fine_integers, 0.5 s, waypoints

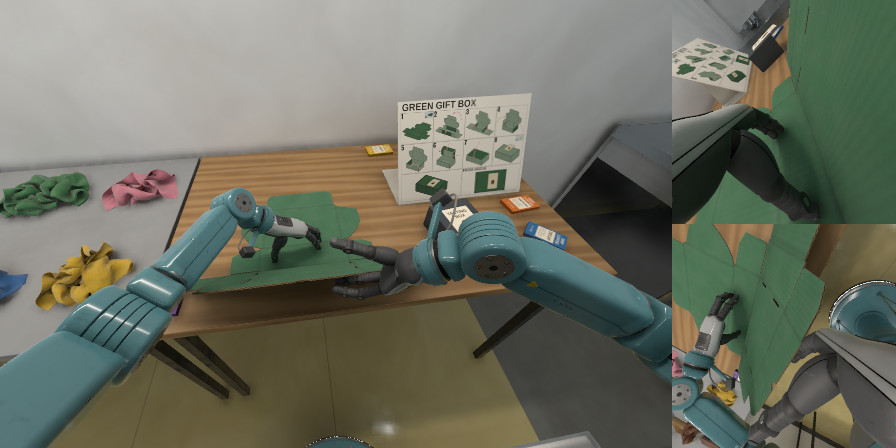R 395 -54 987, 33 94 -6, -2 -5 -100, 96, tips 15 -12 123, 21 106 124, 4 106 125. L 582 28 796, 2 -2 -100, -25 97 -3, 96, tips 15 13 122, 21 -106 124, 4 -106 125. Base. Head -8 47. Camera 146 -11 1360, 68 -10 -73, -15 -99 0
39471,-5433,98676,-16097,2785,-2582,9600,1513,-1207,12306,2101,10635,12397,405,10622,12548,58238,2828,79575,-3921,31024,-374,9600,1521,1265,12198,2101,-10572,12384,442,-10607,12539,0,0,0,-1477,8205

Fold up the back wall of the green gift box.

37914,-5707,96676,-16150,2682,-2491,9600,1500,-1198,12308,2123,10560,12426,406,10639,12546,58074,2880,78573,-4015,31129,17,9600,1620,608,12304,2109,-10505,12440,164,-10985,12616,-84,-11,0,-1469,8204
